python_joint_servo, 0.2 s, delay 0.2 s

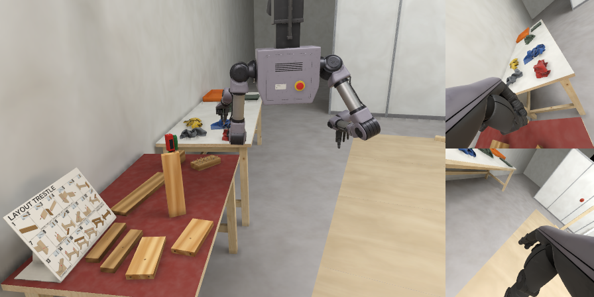R joints -34 25 122 0 -54 36, 310 -380 123, 0 0 -100, 97 -26 0, 96, tips 15 -12 123, 26 105 124, 5 106 125, -16 106 122, -40 102 103. L joints -1 4 131 -12 -91 16, 425 334 277, 5 8 -100, -94 -34 -7, 0, tips 15 -39 124, 21 -52 125, 5 -53 126, -12 -43 56, -28 -40 52. Torso joints 578. Base. Camera -1557 230 801, 94 6 -34, 4 -100 -6
right.servo_j([-0.599, 0.443, 2.137, -0.004, -0.944, 0.628])
right.gripper.move(0.096)
right.move_thumb(0.015, -0.012, 0.123)
right.move_index(0.026, 0.105, 0.124)
right.move_middle(0.005, 0.106, 0.125)
right.move_ring(-0.016, 0.106, 0.122)
right.move_little(-0.040, 0.102, 0.103)
left.servo_j([-0.021, 0.077, 2.280, -0.216, -1.595, 0.276])
left.gripper.move(0.000)
left.move_thumb(0.015, -0.039, 0.124)
left.move_index(0.021, -0.052, 0.125)
left.move_middle(0.005, -0.053, 0.126)
left.move_ring(-0.012, -0.043, 0.056)
left.move_little(-0.028, -0.040, 0.052)
torso.move(0.578)
base.move(0.000, 0.000, 0.000)

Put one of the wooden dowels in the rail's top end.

left.move_thumb(0.014, -0.047, 0.122)
left.move_index(0.021, -0.050, 0.124)
left.move_middle(0.005, -0.046, 0.122)
left.move_little(-0.027, -0.040, 0.052)
base.move(-0.011, -0.012, 0.149)
